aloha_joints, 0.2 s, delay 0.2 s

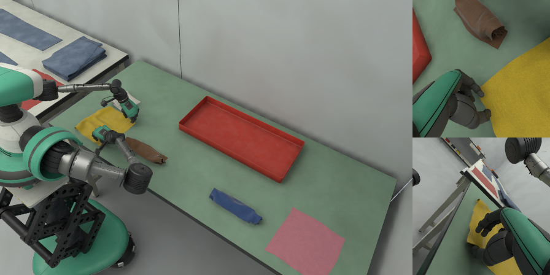R joints 59 57 -87 122 87 -24 -45, 341 -3 25, 14 33 -93, 1 94 34, 26, tips 15 26 125, 24 68 125, 6 68 125, -10 41 65, -21 39 59. L joints 70 15 -71 70 69 -74 -44, 542 -5 23, 12 32 -94, 1 94 33, 15, tips 15 -26 124, 15 -68 125, 6 -43 74, -10 -40 66, -22 -40 59. Torso joints 254. Base. Camera -218 -1026 1274, 55 36 -76, 58 -82 3
[1.218, 0.255, -1.246, 1.220, 1.212, -1.285, -0.770, 0.15, 0.015, -0.026, 0.124, 0.015, -0.068, 0.125, 0.006, -0.043, 0.074, -0.010, -0.040, 0.066, -0.022, -0.040, 0.059, 1.025, 1.002, -1.517, 2.135, 1.526, -0.412, -0.778, 0.28, 0.015, 0.026, 0.125, 0.024, 0.068, 0.125, 0.006, 0.068, 0.125, -0.010, 0.041, 0.065, -0.021, 0.039, 0.059, 0.254, 0.000, 0.000, 0.000]

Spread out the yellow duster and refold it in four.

[1.220, 0.247, -1.247, 1.214, 1.210, -1.285, -0.767, 0.14, 0.015, -0.026, 0.124, 0.015, -0.067, 0.125, 0.006, -0.043, 0.074, -0.010, -0.040, 0.065, -0.021, -0.039, 0.059, 1.022, 1.011, -1.514, 2.136, 1.545, -0.413, -0.800, 0.28, 0.015, 0.026, 0.125, 0.024, 0.068, 0.125, 0.006, 0.068, 0.125, -0.010, 0.040, 0.066, -0.021, 0.039, 0.060, 0.254, 0.000, 0.000, 0.000]
